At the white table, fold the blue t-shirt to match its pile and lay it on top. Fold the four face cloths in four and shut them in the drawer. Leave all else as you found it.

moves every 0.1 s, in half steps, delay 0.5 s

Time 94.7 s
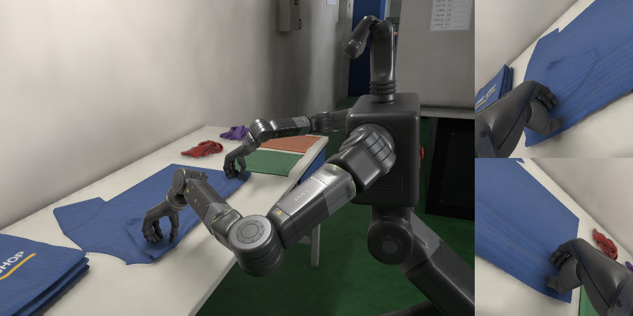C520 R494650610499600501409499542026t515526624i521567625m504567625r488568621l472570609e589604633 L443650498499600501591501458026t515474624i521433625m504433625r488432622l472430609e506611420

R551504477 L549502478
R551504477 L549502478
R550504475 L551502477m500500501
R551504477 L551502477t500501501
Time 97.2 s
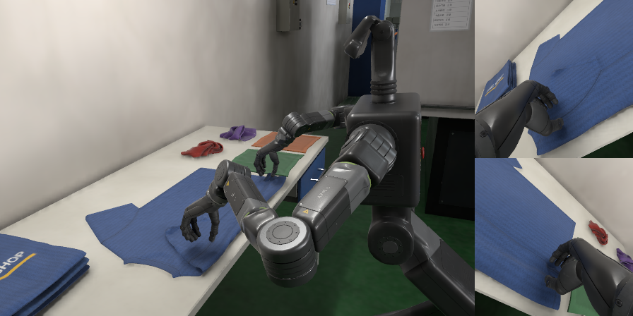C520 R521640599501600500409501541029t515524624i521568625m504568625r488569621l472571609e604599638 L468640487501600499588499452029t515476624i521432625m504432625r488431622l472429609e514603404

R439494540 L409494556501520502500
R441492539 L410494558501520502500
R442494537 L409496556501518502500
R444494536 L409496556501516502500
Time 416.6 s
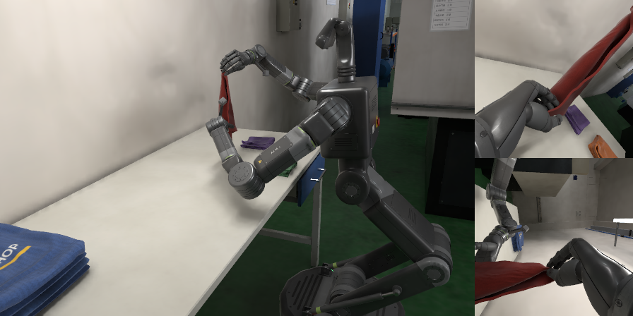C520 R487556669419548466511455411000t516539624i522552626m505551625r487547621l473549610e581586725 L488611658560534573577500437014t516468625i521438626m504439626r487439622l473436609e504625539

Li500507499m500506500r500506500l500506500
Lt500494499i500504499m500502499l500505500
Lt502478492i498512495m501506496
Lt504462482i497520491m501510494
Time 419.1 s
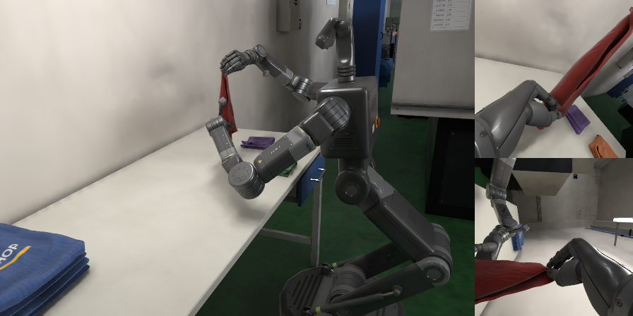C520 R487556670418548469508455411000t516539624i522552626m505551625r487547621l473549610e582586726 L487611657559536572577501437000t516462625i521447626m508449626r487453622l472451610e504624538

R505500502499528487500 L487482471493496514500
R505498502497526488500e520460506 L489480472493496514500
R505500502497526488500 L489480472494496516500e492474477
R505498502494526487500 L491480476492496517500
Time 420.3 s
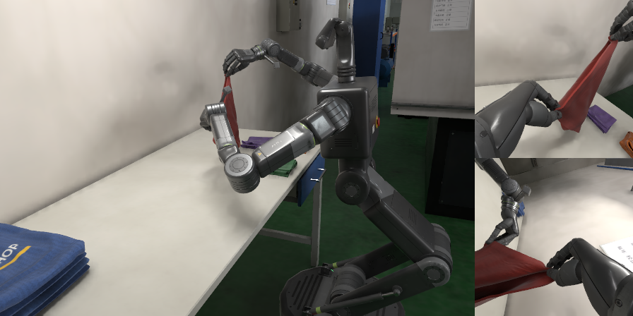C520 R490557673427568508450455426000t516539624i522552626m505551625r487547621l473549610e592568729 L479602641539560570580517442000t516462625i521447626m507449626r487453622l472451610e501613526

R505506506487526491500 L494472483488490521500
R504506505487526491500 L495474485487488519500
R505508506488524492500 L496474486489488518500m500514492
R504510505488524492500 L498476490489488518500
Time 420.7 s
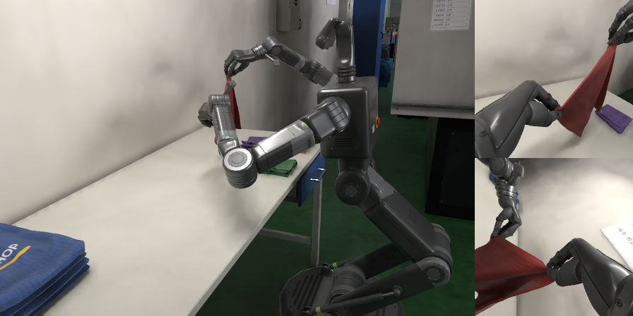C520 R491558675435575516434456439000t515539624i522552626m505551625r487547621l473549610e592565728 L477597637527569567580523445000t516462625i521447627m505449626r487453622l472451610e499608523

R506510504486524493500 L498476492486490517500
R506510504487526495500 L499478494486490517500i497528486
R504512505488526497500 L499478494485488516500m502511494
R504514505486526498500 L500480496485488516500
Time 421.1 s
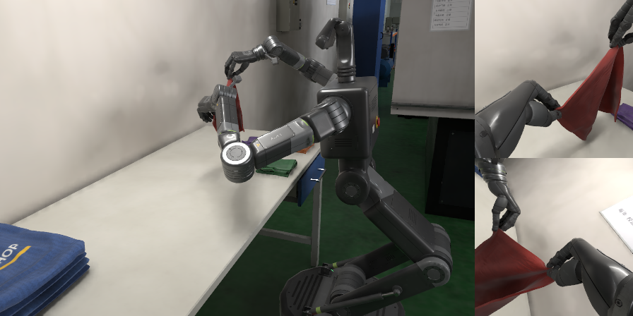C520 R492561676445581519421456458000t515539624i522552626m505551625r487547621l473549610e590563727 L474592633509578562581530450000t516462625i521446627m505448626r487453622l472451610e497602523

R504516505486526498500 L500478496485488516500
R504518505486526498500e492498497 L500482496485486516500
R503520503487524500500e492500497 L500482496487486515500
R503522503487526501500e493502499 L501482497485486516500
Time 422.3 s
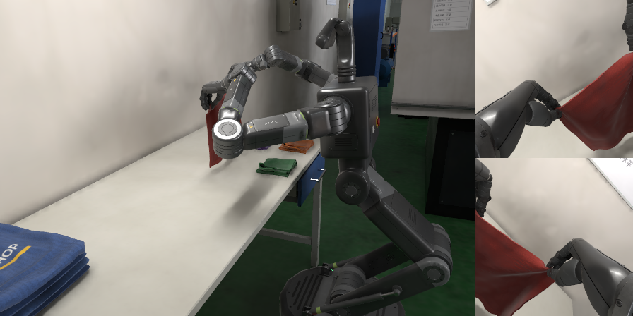C520 R494573679458589519412455517000t515539624i522552626m505551625r487547621l473549610e584563725 L471582630470589533581543460000t518461625i522446627m507451626r487453622l472451610e491588535

L502496499498498501500
hold
hold
hold
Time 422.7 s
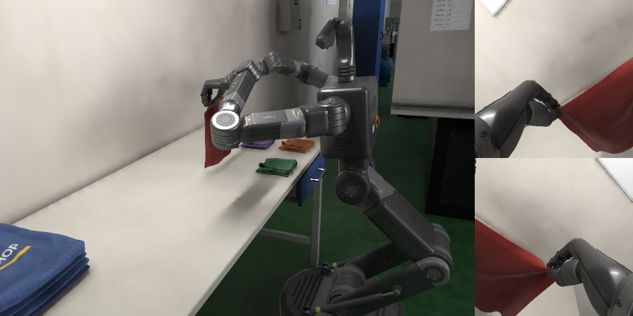C520 R494578680458589518418454534000t515539624i522551626m505551625r487547621l473549610e581566724 L471579629460589521581545463000t518461625i522446627m507451626r487453622l472451610e489583542

hold
B495497500
B482491500
B468483500
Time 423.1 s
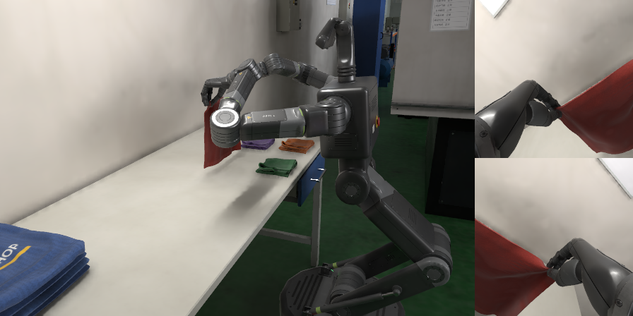C520 R494579680458589519419454537000t515539624i522551626m505551625r487547621l473549610e580566724 L471579629459589519581545463000t518461625i522446627m507451626r487453622l472451610e489582543

R518492501 L515490500 B458478500
B456477500
B461480500
B475487500
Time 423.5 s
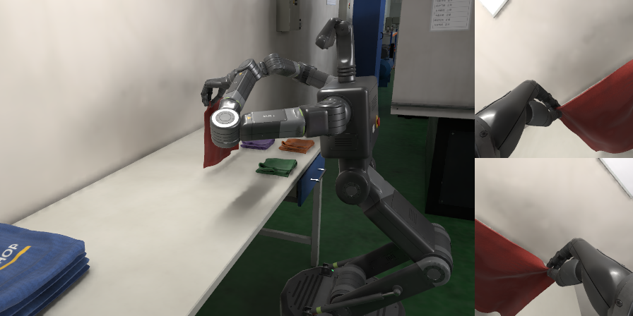C520 R494579680458589519419454536000t515539624i522551626m505551625r487547621l473549610e581566724 L471580630459589519581545463000t518461625i522446627m507451626r487453622l472451610e490582543

hold
hold
hold
hold
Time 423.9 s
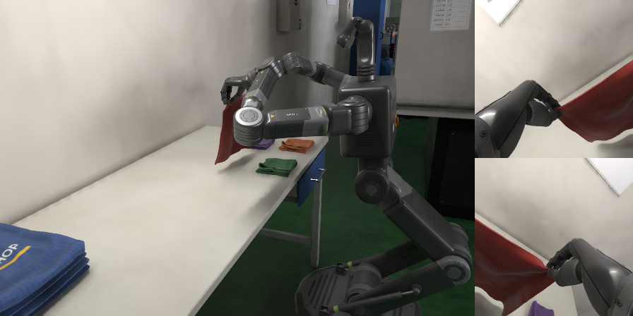C520 R518578681457588519419453536000t515539624i522551626m505551625r487547621l473549610e603566725 L495578631458589519581546463000t518461625i522446627m507451626r487453622l472451610e511582544

hold
hold
hold
hold
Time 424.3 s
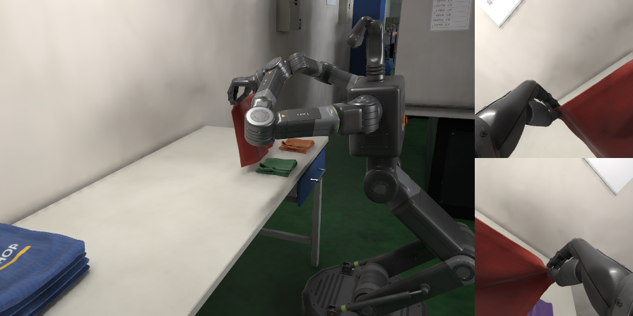C520 R518579681458589519419454536000t515539624i522551626m505551625r487547621l473549610e605567725 L495579631459589519581545463000t518461625i522446627m507451626r487453622l472451610e514582544

hold
hold
hold
hold
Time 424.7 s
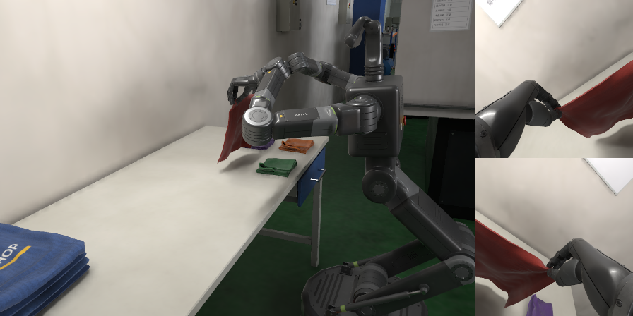C520 R519579681458589519419454536000t515539624i522551626m505551625r487547621l473549610e605566725 L496579631459589519581546463000t518461625i522446627m507451626r487453622l472451610e514582544

hold
hold
hold
hold
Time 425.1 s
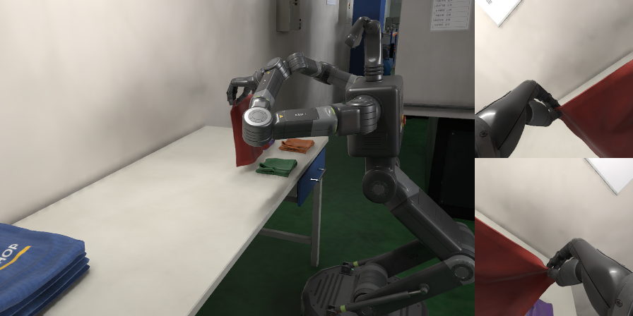C520 R519579681458589519419454536000t515539624i522551626m505551625r487547621l473549610e605566725 L495579631459589519581545463000t518461625i522446627m507451626r487453622l472451610e514582544

hold
hold
hold
hold
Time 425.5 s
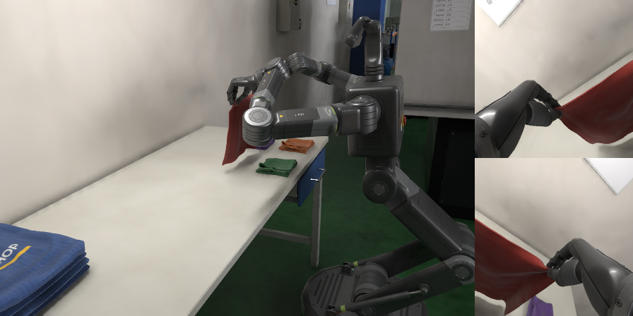C520 R519579681458589519419454536000t515539624i522551626m505551625r487547621l473549610e605566725 L496579631459589519581545463000t518461625i522446627m507451626r487453622l472451610e514582544

hold
hold
hold
hold
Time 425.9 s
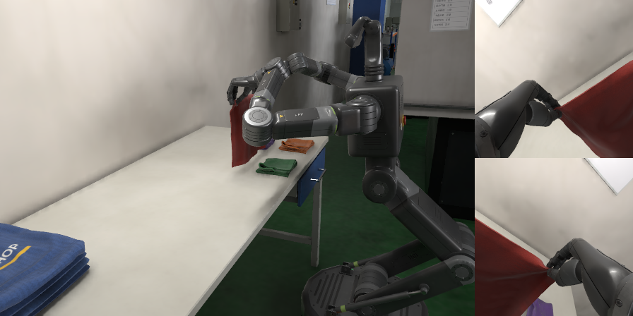C520 R519579681458589519419454536000t515539624i522551626m505551625r487547621l473549610e605566725 L496579631459589519581545463000t518461625i522446627m507451626r487453622l472451610e514582544

hold
hold
hold
hold
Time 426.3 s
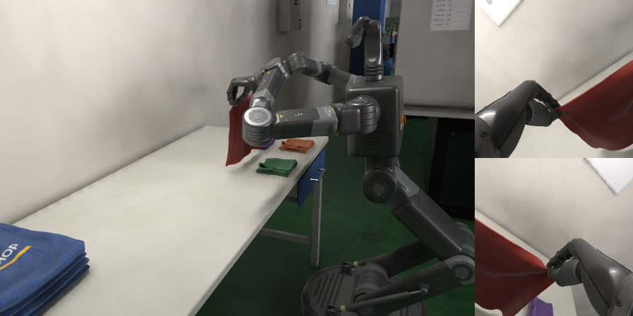C520 R519579681458589519419454536000t515539624i522551626m505551625r487547621l473549610e605566725 L496579631459589519581545463000t518461625i522446627m507451626r487453622l472451610e514582544

hold
hold
hold
hold
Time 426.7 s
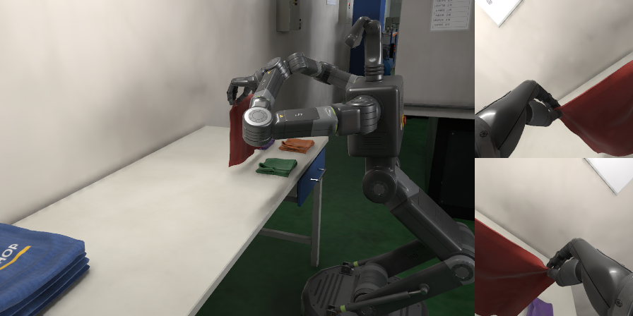C520 R519579681458589519419454536000t515539624i522551626m505551625r487547621l473549610e605566725 L496579631459589519581545463000t518461625i522446627m507451626r487453622l472451610e514582544

hold
hold
hold
hold
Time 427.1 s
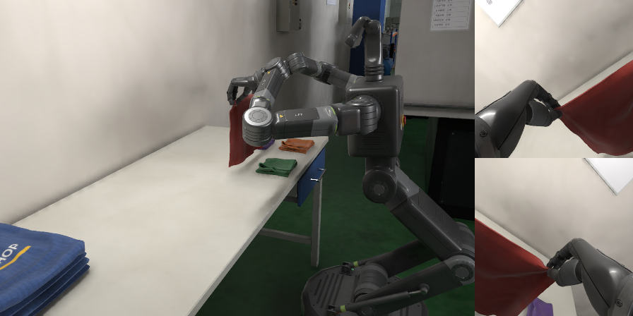C520 R519579681458589519419454536000t515539624i522551626m505551625r487547621l473549610e605566725 L496579631459589519581545463000t518461625i522446627m507451626r487453622l472451610e514582544

hold
hold
hold
hold
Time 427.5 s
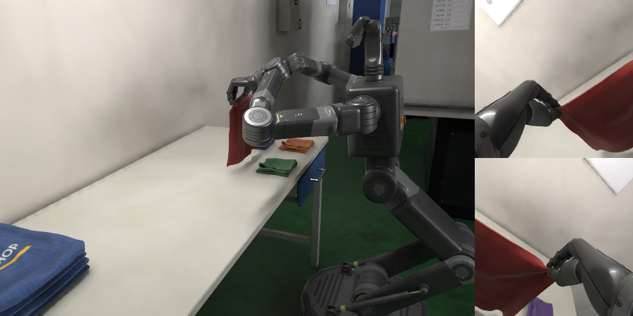C520 R519579681458589519419454536000t515539624i522551626m505551625r487547621l473549610e605566725 L496579631459589519581545463000t518461625i522446627m507451626r487453622l472451610e514582544

hold
hold
hold
hold
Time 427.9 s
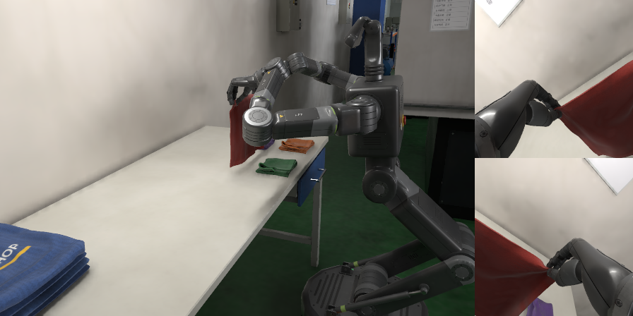C520 R519579681458589519419454536000t515539624i522551626m505551625r487547621l473549610e605566725 L496579631459589519581545463000t518461625i522446627m507451626r487453622l472451610e514582544

hold
hold
hold
hold
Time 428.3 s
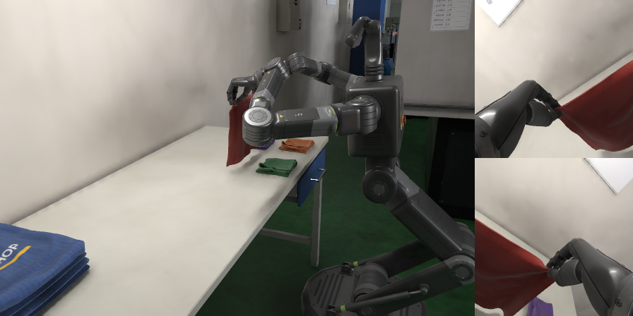C520 R519579681458589519419454536000t515539624i522551626m505551625r487547621l473549610e605566725 L496579631459589519581545463000t518461625i522446627m507451626r487453622l472451610e514582544

hold
hold
hold
hold
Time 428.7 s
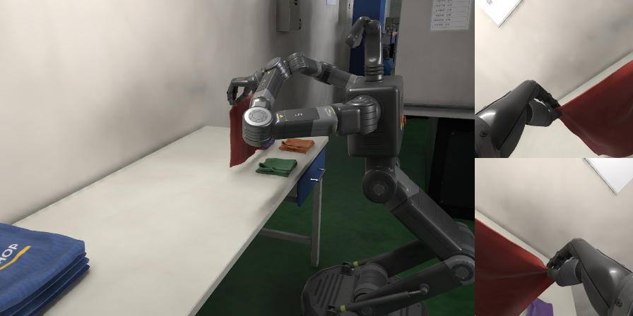C520 R519579681458589519419454536000t515539624i522551626m505551625r487547621l473549610e605566725 L496579631459589519581545463000t518461625i522446627m507451626r487453622l472451610e514582544

hold
hold
hold
hold
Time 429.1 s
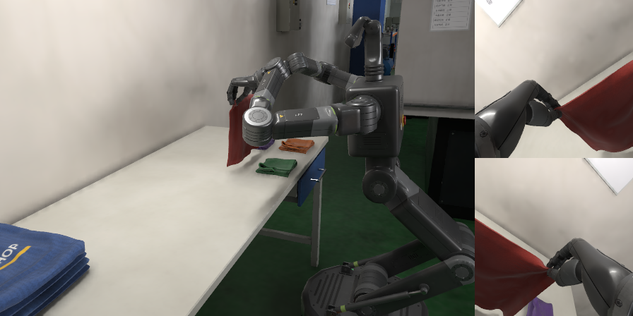C520 R519579681458589519419454536000t515539624i522551626m505551625r487547621l473549610e605566725 L496579631459589519581545463000t518461625i522446627m507451626r487453622l472451610e514582544

hold
hold
hold
hold
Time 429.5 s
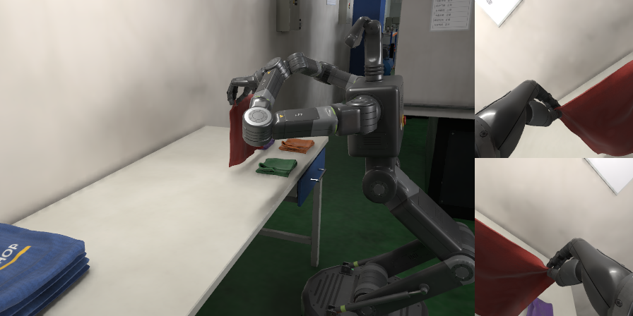C520 R519579681458589519419454536000t515539624i522551626m505551625r487547621l473549610e605566725 L496579631459589519581545463000t518461625i522446627m507451626r487453622l472451610e514582544

hold
hold
hold
hold
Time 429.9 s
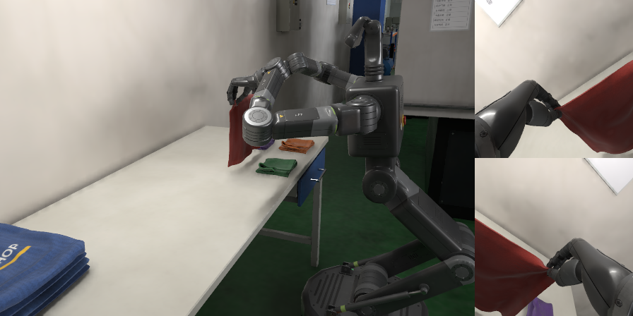C520 R519579681458589519419454536000t515539624i522551626m505551625r487547621l473549610e605566725 L496579631459589519581545463000t518461625i522446627m507451626r487453622l472451610e514582544

hold
hold
hold
hold
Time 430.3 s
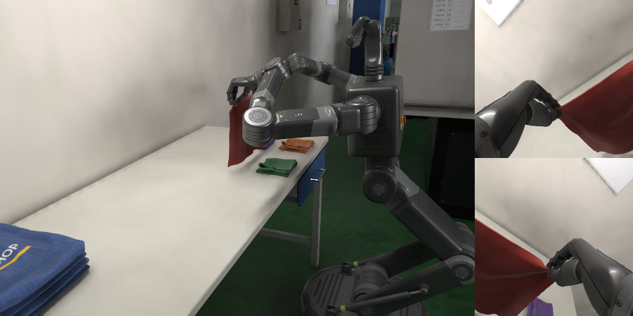C520 R519579681458589519419454536000t515539624i522551626m505551625r487547621l473549610e605566725 L496579631459589519581545463000t518461625i522446627m507451626r487453622l472451610e514582544

hold
hold
hold
hold
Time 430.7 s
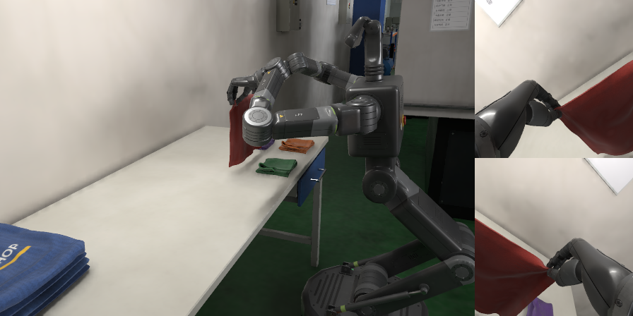C520 R519579681458589519419454536000t515539624i522551626m505551625r487547621l473549610e605566725 L496579631459589519581545463000t518461625i522446627m507451626r487453622l472451610e514582544

hold
hold
hold
hold
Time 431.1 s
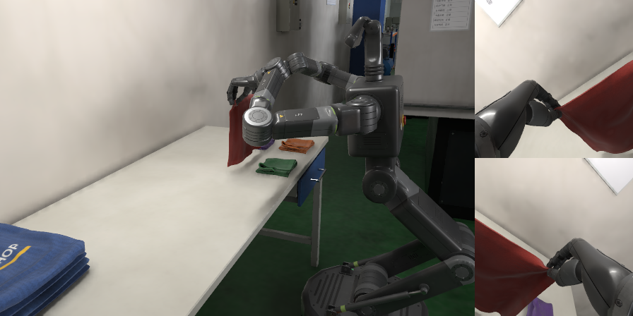C520 R519579681458589519419454536000t515539624i522551626m505551625r487547621l473549610e605566725 L496579631459589519581545463000t518461625i522446627m507451626r487453622l472451610e514582544

hold
hold
R505508497 L505506497
R507522497499500498500 L507518497
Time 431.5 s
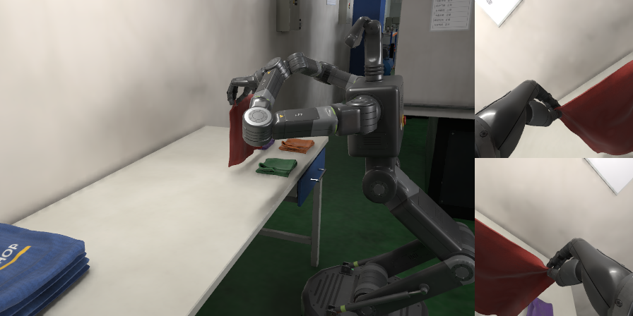C520 R519579681458589519419454536000t515539624i522551626m505551625r487547621l473549610e605566725 L496579631459589519581545463000t518461625i522446627m507451626r487453622l472451610e514582544

R505538497498502496500 L505534496499500498500
R498548501497502495500 L497544499497500495500
R483546506497500495500 L484544508497500495500
R469540514497500495500 L469538514497500495500
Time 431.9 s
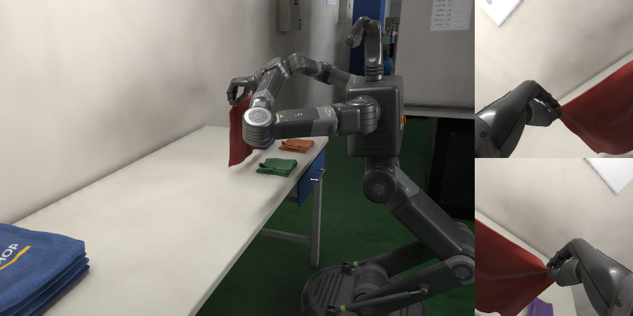C520 R519579681458589519419454536000t515539624i522551626m505551625r487547621l473549610e605566725 L496579631459589519581545463000t518461625i522446627m507451626r487453622l472451610e514582544

R460530519497500495500 L460530519497500495500
R455526521497500495500e486508493 L456526520497500495500
R456524520497500495500 L456524520498500496500
R458528519498500496500 L458530519498500496500e500506509
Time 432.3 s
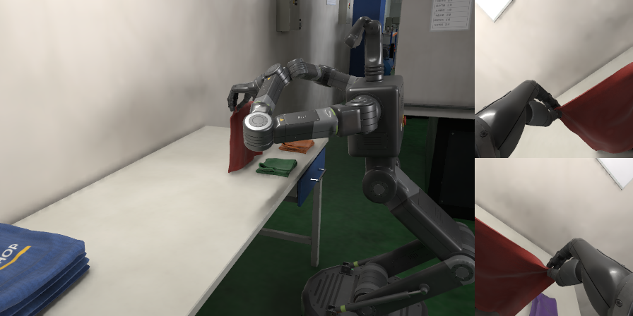C520 R518589681461590518418457538000t515539624i522551626m505551625r487547621l473549610e605571726 L495588631461590518582543462000t518461625i522446627m507451626r487453622l472451610e514587543

R461532516498500496500 L462534518498500496500
R462534518498500496500 L463534515497500495500
R464536517498500496500 L463538515
R466538516498500496500 L463536515498500496500
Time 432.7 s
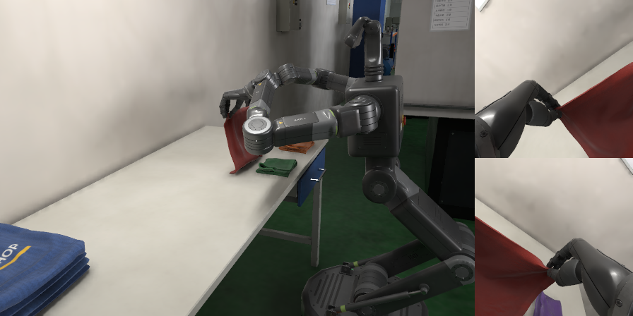C520 R510594685465592516416461538000t515539624i522551626m505551625r487547621l473549610e603573725 L487593634465592516584539462000t518461625i522446627m507451626r487453622l472451610e514589544

R466540516498500496500 L466538516498500496500
R466540516498500496500 L466538516498500496500
R466540516e483514488 L467540515
R469538514499500498500 L469540514501500497500
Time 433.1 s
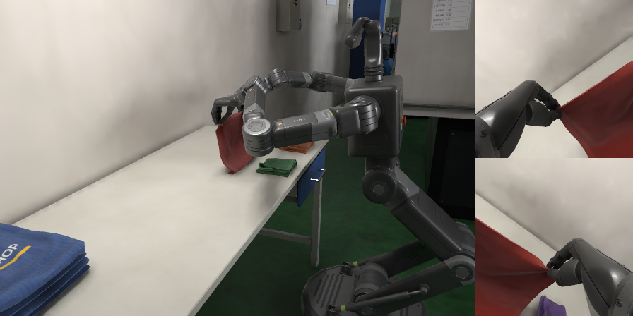C520 R501603689468594515415465539000t515539624i522551626m505551625r487547621l473549610e599577723 L478602639468594514585535461000t518461625i522446627m507451625r487453622l472451610e515592547

R476532509 L475534512
R484524508499500498500 L481522507499500498500
R491510504 L493510503
R498502501
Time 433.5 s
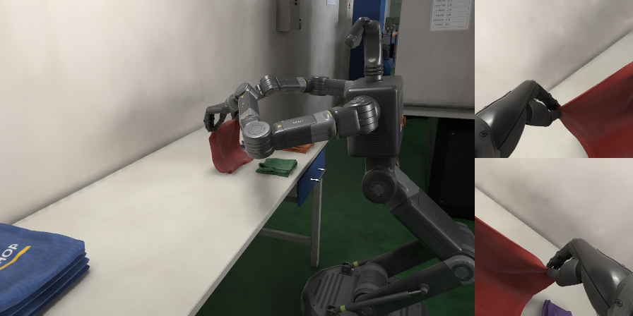C520 R494610692471595514414468539000t515539624i522551626m505551625r487547621l473549610e596580721 L471609642470595513586532460000t518461625i522446627m507451625r487453622l472451610e515594549

hold
hold
hold
hold
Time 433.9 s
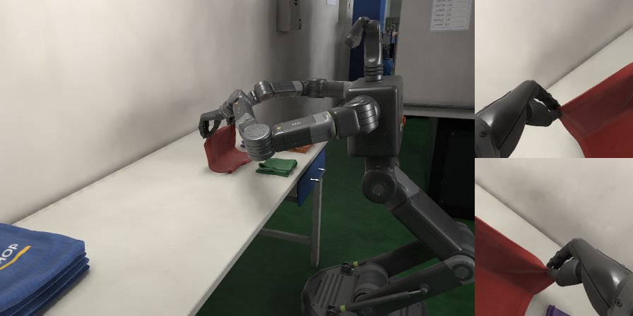C520 R489617695472595513413469539000t515539624i522551626m505551625r487547621l473549610e594583719 L466616644472595513586531460000t518461625i522446627m507451625r487453622l472451610e516597552

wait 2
R496500502 L495500503
R489504505499502503500 L487504506501500502500
R480508509 L480508509502500504500
R473510513502500504500 L474512510
R468510513503500505500 L468512513502498504500
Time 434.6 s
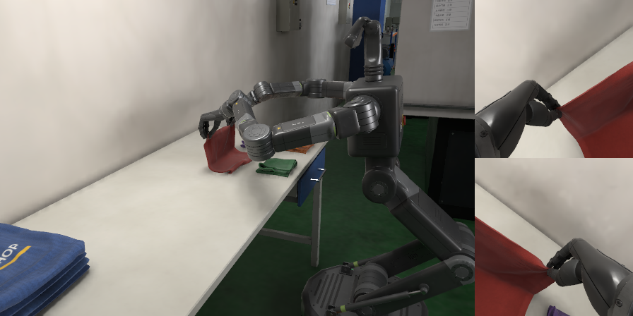C520 R489617695472595513413469539000t515539624i522551626m505551625r487547621l473549610e593583719 L466616644472595513586531460000t518461625i522446627m507451625r487453622l472451610e516597552

R471510513 L468510513502498504500
R471508513502500504500 L471506513503500505500e499496518
R469506514502500504500 L468504513
R469504514503500505500 L469504514503500505500
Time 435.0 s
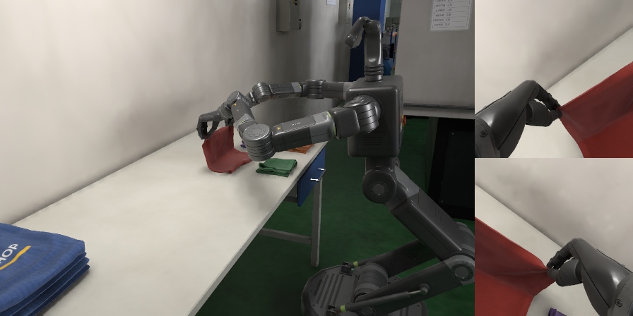C520 R487619696471595513414469540000t515539624i522551626m505551625r487547621l473549610e592584718 L464617645471595513586532460000t518461625i522446627m507451625r487453622l472451610e516598553

R469502514e481500482 L469504514
R475502512502500504500e484498485 L475502512502500504500
R482500508502500504500 L482500508502500504500
hold
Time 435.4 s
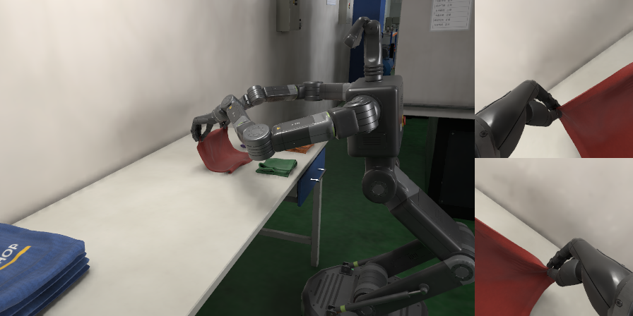C520 R480621699469594514415466539000t515539624i522551626m505551625r487547621l473549610e589586715 L457620648469594514586534461000t518461625i522446627m507451625r487453622l472451610e516598557

hold
R502496499
hold
hold
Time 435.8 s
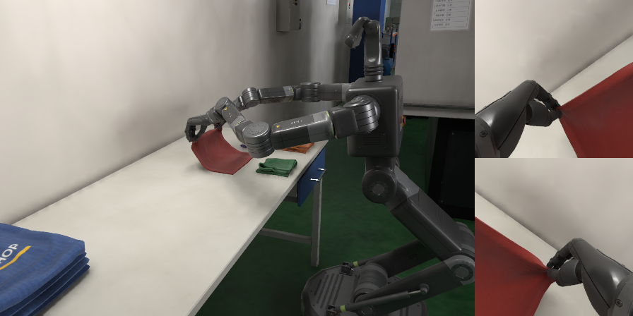C520 R473622702467593515415463539000t515539624i522551626m505551625r487547621l473549610e586586712 L450621651467593515585537462000t518461625i522446627m507451625r487453622l472451610e516598561

hold
hold
R511494495 L510494493499500498500
R521492488499500498500 L523492487498500496500
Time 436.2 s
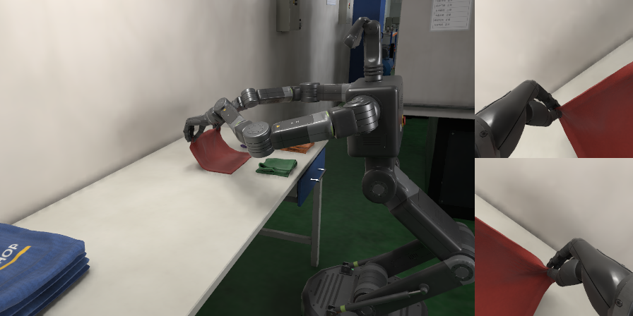C520 R472622703466593515416462539000t515539624i522551626m505551625r487547621l473549610e585587711 L449622652465593516584538462000t518461625i522446627m507451625r487453622l472451610e516598562

R534490482498500496500 L536492479498500496500
R542490476497500495500 L547494474498500496500
R547492474 L553496471498500496500
R549496473e522496519 L554498473
R550504475 L552504474500500500500
R549510477503500501500 L551510476501500502500e504510465
